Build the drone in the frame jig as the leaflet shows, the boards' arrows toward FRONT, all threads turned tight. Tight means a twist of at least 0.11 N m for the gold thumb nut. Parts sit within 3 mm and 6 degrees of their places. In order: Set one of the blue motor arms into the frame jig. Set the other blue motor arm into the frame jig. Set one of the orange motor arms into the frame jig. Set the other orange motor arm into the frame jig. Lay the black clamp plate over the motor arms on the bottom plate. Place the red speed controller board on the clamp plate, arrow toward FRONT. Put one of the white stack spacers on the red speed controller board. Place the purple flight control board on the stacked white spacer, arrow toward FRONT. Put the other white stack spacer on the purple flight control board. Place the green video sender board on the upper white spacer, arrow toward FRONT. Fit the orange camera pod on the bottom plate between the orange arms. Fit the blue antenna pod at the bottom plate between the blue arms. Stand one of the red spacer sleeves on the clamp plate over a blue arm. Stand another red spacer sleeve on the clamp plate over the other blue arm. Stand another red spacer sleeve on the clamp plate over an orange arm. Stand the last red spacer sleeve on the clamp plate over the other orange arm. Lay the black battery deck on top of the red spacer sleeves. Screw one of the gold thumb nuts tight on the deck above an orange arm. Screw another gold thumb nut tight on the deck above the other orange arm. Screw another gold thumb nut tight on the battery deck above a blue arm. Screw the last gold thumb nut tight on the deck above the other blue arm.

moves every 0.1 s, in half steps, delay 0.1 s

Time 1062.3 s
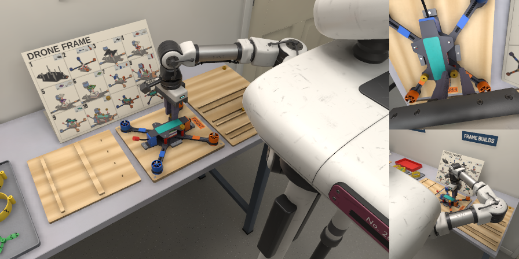C545 R488685455499600500421499561024e577635469

R500500500500378498500
R500500500500378500500
R500500500500376500500
R500500500500376500500
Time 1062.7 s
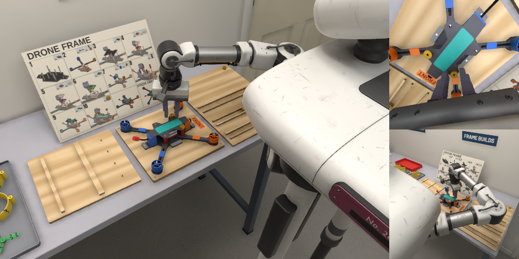C545 R488685455499600500402499480024e577638469

R500500500502376500500
R500500500500376500500
R500500500500376500500e494520501
R500500500500382500476
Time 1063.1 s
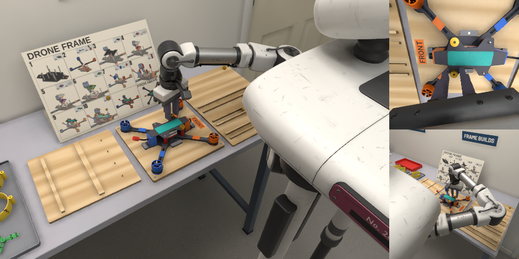C545 R488684455499600500443500418024e576640469

R500502500502402500500
R500500500502426500500
R500500500500458498500
hold
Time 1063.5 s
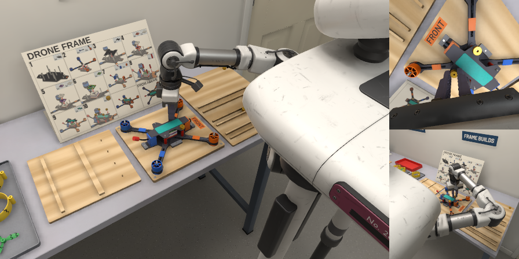C545 R488685455499600500504500400015e576643469

hold
hold
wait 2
R500500500500542500500
R500500500500584502500
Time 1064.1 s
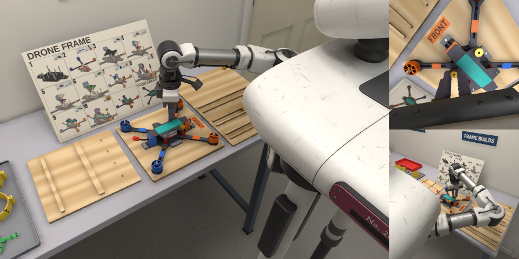C545 R488685455500600500505500400014e576643469

R500500500500606502500
R500500500500606500500
R500500500500606500500
R500500500500606500500
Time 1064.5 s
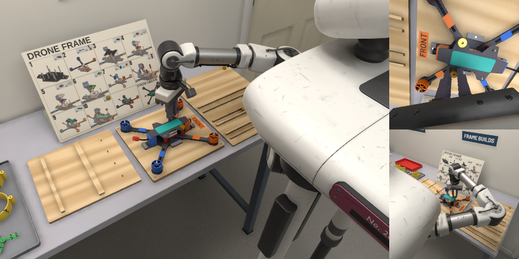C545 R488685455500600500436500423014e576640469

R500500500500608500500e500498500
R500500500500608500500
R500500500500608502500
R500500500500606502500
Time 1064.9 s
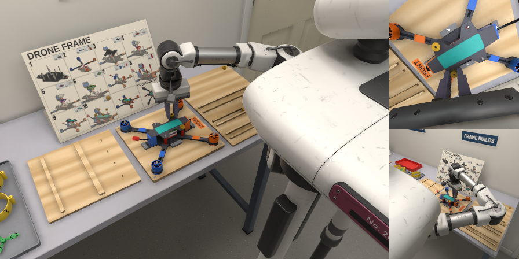C545 R488685455500600500401500487014e576638469

R500500500500606500500
R500500500500606500500
R500500500500608500500
R500500500500608502500
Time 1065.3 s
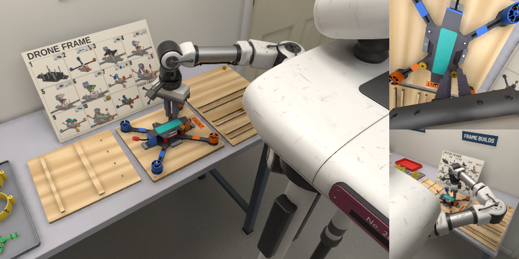C545 R488685455500600501413500550014e577636469

R500500500500608502500
R500500500500606502500
R500500500500606500500
R500500500500604500500
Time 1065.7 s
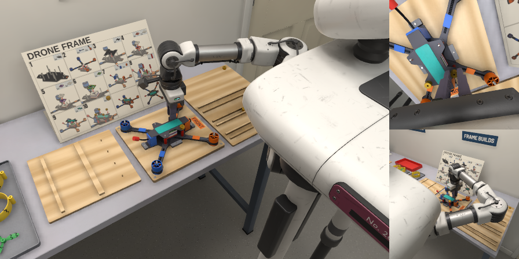C545 R488685455499600500480500598014e577631468

R500500500500588500500
R500500500500568500500
R500500500500558500500
R500500500500556500500
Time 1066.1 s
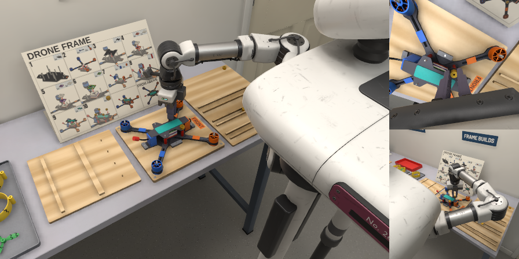C545 R488685455500600501537500593014e577628468

R500500500500554500500e498498500
R500500500500554500500
R500500500500554500500
R500500500500554500500
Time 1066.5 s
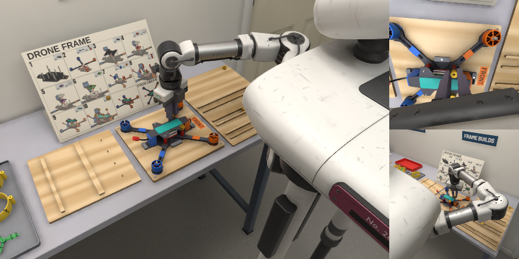C545 R488685455500600501569500572014e577627468

R500500500500554502500
R500500500500556502500
R500500500500556500500
R500500500498556500500
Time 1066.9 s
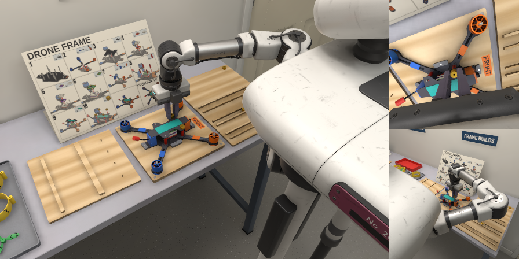C545 R488685455499600501591501541014e578624467

R500500500500554500500
R500500500500554500500
R500500500500554500500
R500500500500556500500
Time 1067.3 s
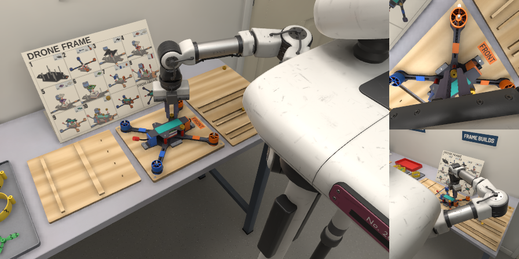C545 R488685455499600500600501504014e578622466

R500500500500556500500
R500500500500554500500
R500500502500540500500
R502500502500528500500
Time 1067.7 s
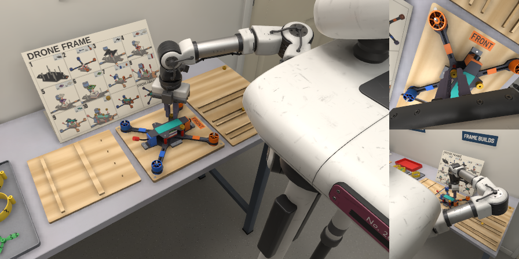C545 R488685455500600500594501467014e577619466

R500500500500520500500
R500500500500520500500
R500500500500520500500
R500500500500496500500
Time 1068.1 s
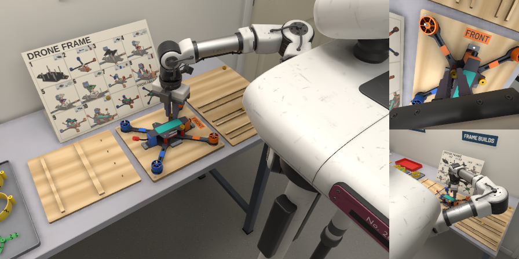C545 R488685455500600500589501454014e577618465

hold
hold
hold
hold
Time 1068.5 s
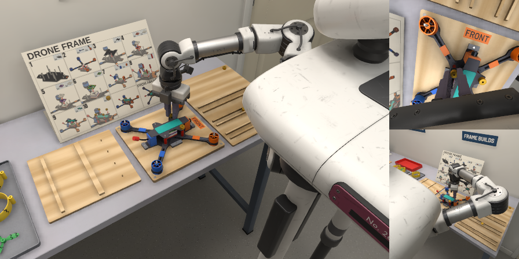C545 R488685455500600500590500456014e577618465

R500500500500498500510
R500500500500498500509
R500500500500500500500
hold
R502496502500498500500
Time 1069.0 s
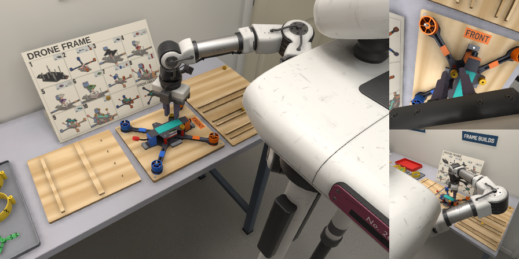C545 R488685455500600500590500457023e577618465

R504484509500492500500
R512470525500482500500
R530470557500460500500
R547478586500438500500
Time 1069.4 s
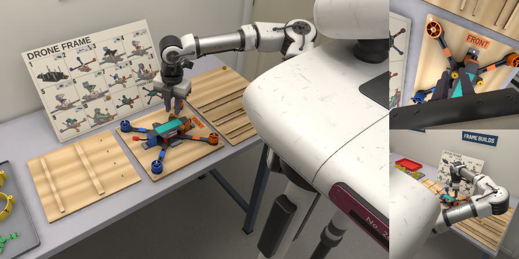C545 R489681459500600500594501465023e579617465

R557492607500422500500
R561498616500414498500
R563500618500412498500
R563500618500412500500
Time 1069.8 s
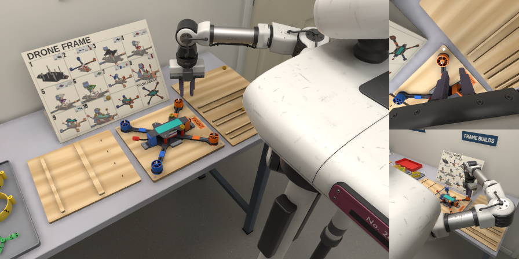C545 R501679480500600500598500519023e589622464

R563500618500412500500
R565500618502410500500
R563500618502410500500
R563502620502410498500
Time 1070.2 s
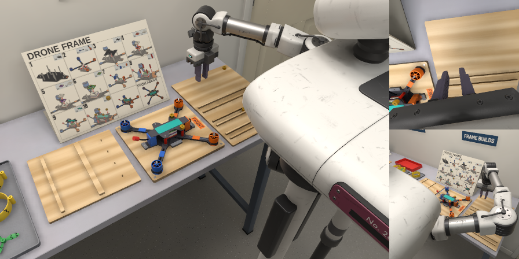C545 R514679504499600500569501572023e595628463

R563502620500412498500
R561502618500412498500
R561502618500412500500
R558506613502414500500
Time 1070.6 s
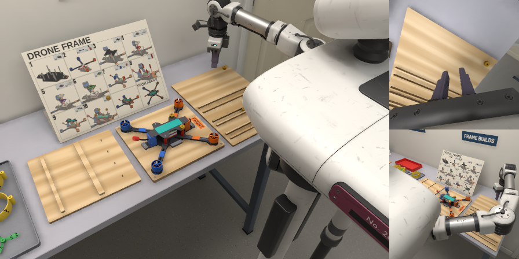C545 R529679531500600499508501600023e590631465

R549520597502428500500
R537534572502444498500
R520538545502466498500
R506530522502484500500
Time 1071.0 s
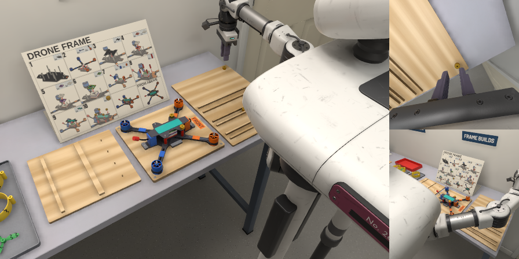C545 R538685546500600499468501595023e582635468

R499518506
hold
hold
hold
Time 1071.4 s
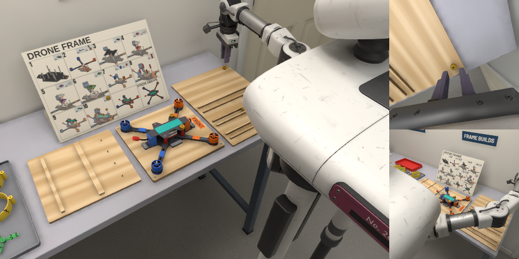C545 R537687547500600500466500594023e581636468

R502520498
R503542496500500498500
R503552496
R498540498500500500486
R500524500
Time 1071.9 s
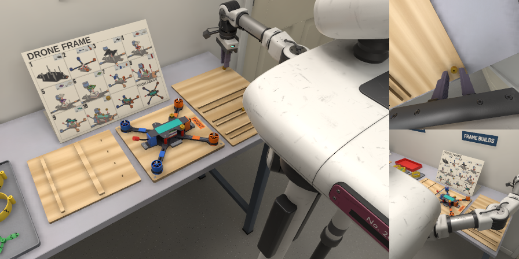C545 R538694546501600500466500594023e583639468

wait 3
R500500500500500500494
hold
hold
R500476500
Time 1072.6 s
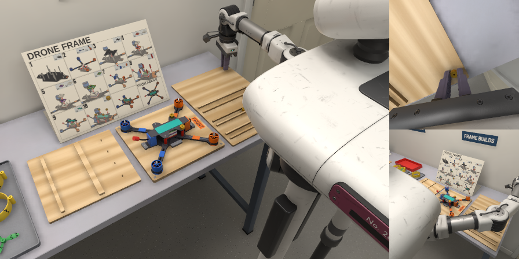C545 R538697546500600500466500594015e583640468

R496450497500496500500
R489424486500488500500
R480418468500476500500
R464432442500458500500
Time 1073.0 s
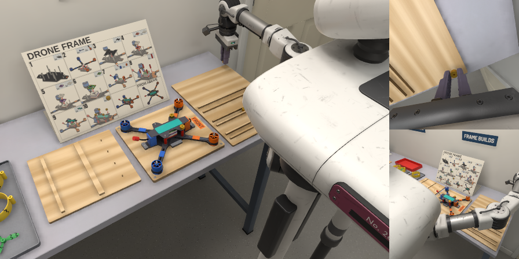C545 R536684544500600500459500591015e584634467

R451456417498440500500
R438480400498426500500e534498490
R433494391498418500500
R430502387498416500500
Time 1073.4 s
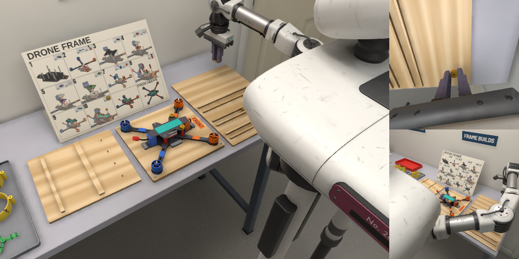C545 R526678528500600501426500567015e590631466

R430502385498416500500
R428502384498414500500
R428502384498414502500
R428502386496414501500
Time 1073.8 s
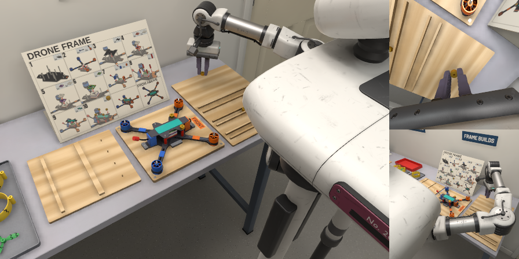C545 R510678502500600501400500506015e592632465

R428502386498416500500
R428502386498416500500
R428500386498416500500
R430500387498416500500
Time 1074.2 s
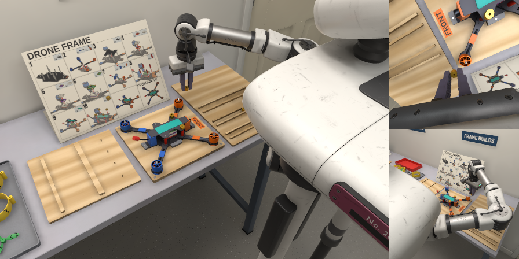C545 R496678479500600500414501449015e584633467

R430500387498416500500
R432500389498418500500
R434502396500422500500
R444506410500432502500
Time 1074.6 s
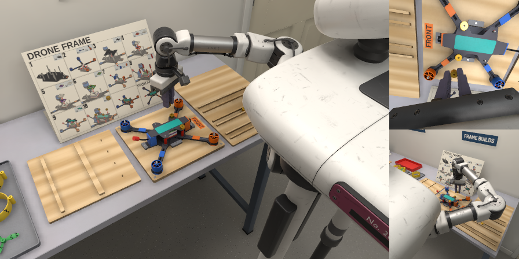C545 R481678457501600501456501410015e570633469

R457512429498446502500
R474518454498468500500
R486522477500484500500
R495514493
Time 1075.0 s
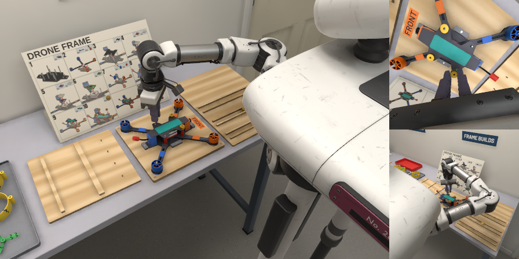C545 R475681447501600500481500402015e562634470

hold
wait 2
R500502500
R498504500
R498508500e498514502
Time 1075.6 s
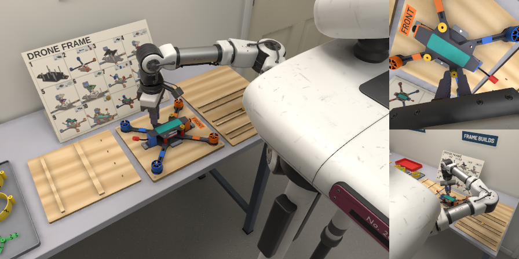C545 R475682446500600500482500402015e561635470

R500510500e500516502
R500510500e498506500
R500508502e500504500
R500506500e502506500
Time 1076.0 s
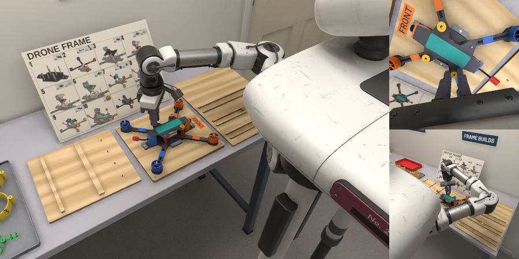C545 R475684446500600500482500402014e561637470

R500500500e500498500
hold
hold
hold
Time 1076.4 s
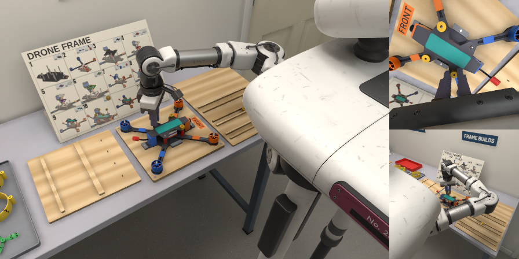C545 R475684446500600501482501402014e561637470

hold
hold
R500500500498524500500
R500502500498552500500
R500502500500586500500
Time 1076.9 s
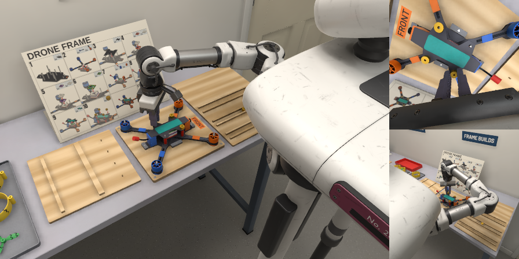C545 R475684446500600500472500404014e561637470

R500502500500610500500
R500502500500622500500
R500502502500620500500
R500502502502594500500
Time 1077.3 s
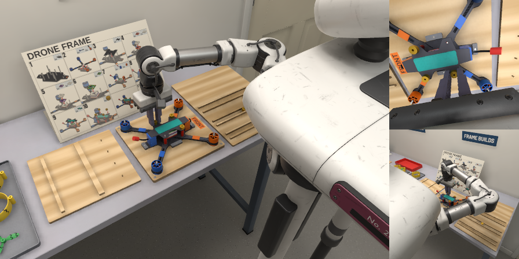C545 R475684446500600500409500459014e562633470

R500502502502564500500
R500502502500546500500
R500502502500542500500
R500502502500540498500
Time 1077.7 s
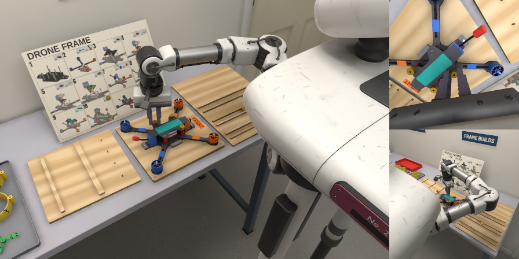C545 R474684446500600500400500493014e562632469

R500502502500546498500
R500502502500574500500
R500502502502604500500
R500502502502620500500
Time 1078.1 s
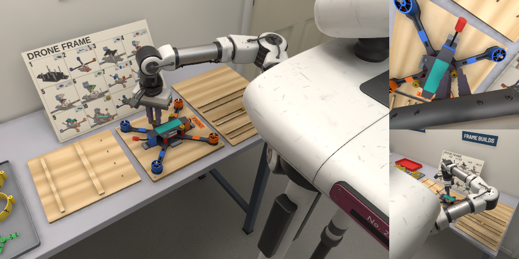C545 R474684446500600499407500535014e562630469

R500502502502624500500
R502502502502626500500
R502502502502626500500e501482496
R502502502500626500500
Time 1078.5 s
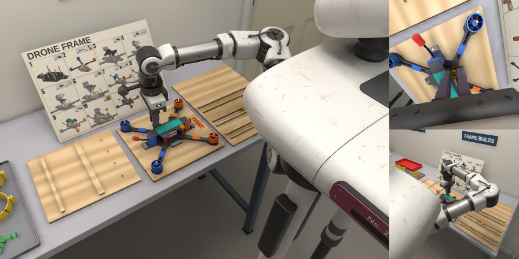C545 R474684446500600500467500594014e562625468

R502502502500626500500
R502502502500626498500
R502502502500626498500
R502502502502626498500
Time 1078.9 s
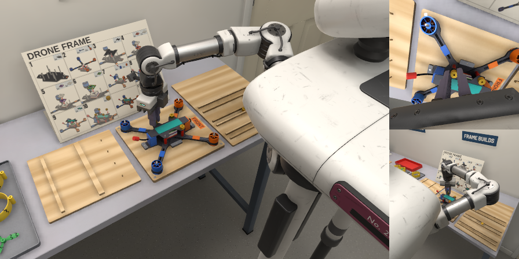C545 R474684446500600499551500586014e562621467

R502502502502620498500
R502502500502592500500
R502502500500564500500e501490496
R502502500500546500500e501514504
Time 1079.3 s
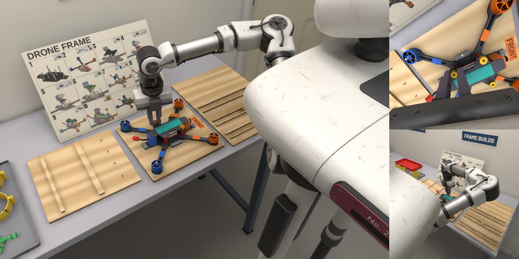C545 R474684446500600500597500525014e562614465

R502502500500542498500e499520506
R502502500500540498500
R502502500500546498500
R502502500500574500500
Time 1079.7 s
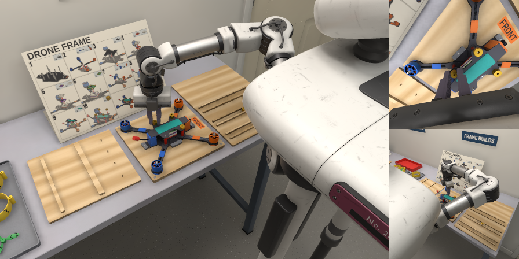C545 R474684446500600500600500495014e562615466

R502502500500600500500e500506502
R502502500500596500500e499514504
R502502500500570498510
R502502500500516498500
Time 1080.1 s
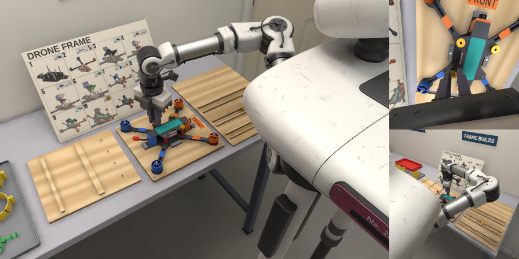C545 R475684446500600500582500442014e563616466

R500502500500464500500
R498500500500416500500
R500498500500388500500e500534510
R500500500500376500500
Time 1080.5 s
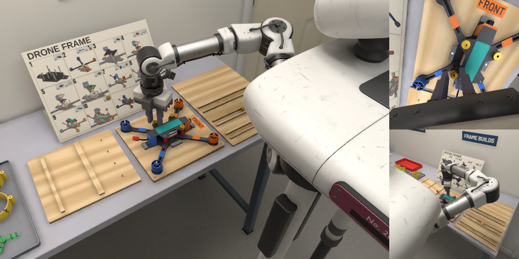C545 R475684446500600500596500471024e562617466

R500502500498374500500
R498500500498372500500
R498500500500372500500
R500500500500372500500
